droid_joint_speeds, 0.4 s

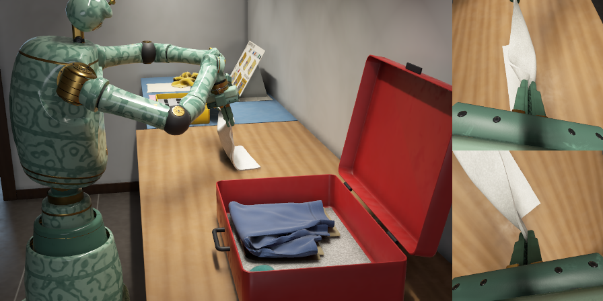R joints 76 16 -52 90 102 -141 -143, 586 -100 180, 28 -2 -96, 90 -34 27, 3. L joints 100 38 -93 74 146 -77 113, 596 133 184, 0 -63 -78, -90 34 -27, 3. Torso joints 270. Base. Camera 165 -2096 731, 19 93 -30, 98 -20 -2

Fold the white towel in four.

[-0.10, 0.10, -0.10, 0.22, 0.11, -0.01, 0.09, 1.00, -0.09, 0.13, -0.03, 0.26, -0.05, 0.12, 0.06, 1.00, 0.001, 0.000, 0.000, 0.000]
